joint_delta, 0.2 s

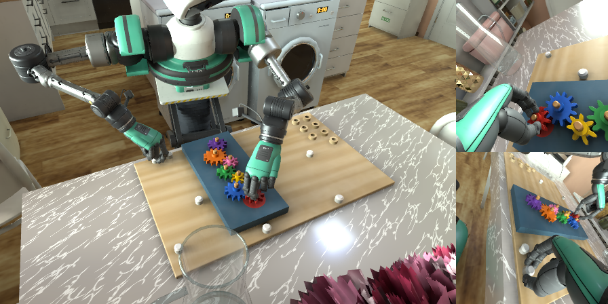R joints 79 89 -72 135 97 -49 -24, 397 -194 798, 0 0 -100, 42 91 0, 15, tips 15 31 124, 24 60 126, 6 62 125, -10 40 63, -21 39 56. L joints 72 20 -40 84 50 -80 0, 652 48 843, 1 0 -100, -77 63 -1, 14, tips 15 -32 124, 24 -61 125, 6 -60 125, -10 -42 56, -22 -42 51. Torso joints 136. Base. Camera 1172 -166 1447, -74 20 -65, 27 96 0

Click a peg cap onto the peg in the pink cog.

R500500500500500499500485t501510498i498493498m500494498r500500497l501500498 L500500500500500500499486t500490497i499506498m500506498r500499500l500500500 B500500500
